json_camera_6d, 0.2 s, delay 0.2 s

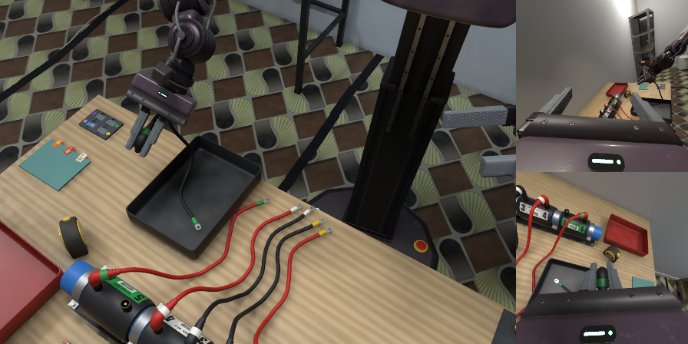R -215 -46 870, -49 85 18, -87 -48 -11, 17. L 240 -35 546, -100 6 5, 1 -49 87, 110. Camera 875, 0 -61 -79
{"right": {"position": [-0.215, -0.046, 0.870], "rotation": [0.006, 0.210, -0.978, -0.872, -0.477, -0.108], "gripper": 0.017}, "left": {"position": [0.240, -0.035, 0.546], "rotation": [-0.076, -0.869, -0.490, 0.009, -0.492, 0.871], "gripper": 0.110}}

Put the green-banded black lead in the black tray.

{"right": {"position": [-0.213, 0.016, 0.901], "rotation": [-0.062, 0.254, -0.965, -0.744, -0.657, -0.125], "gripper": 0.000}, "left": {"position": [0.239, -0.034, 0.545], "rotation": [-0.074, -0.869, -0.490, 0.009, -0.491, 0.871], "gripper": 0.110}}
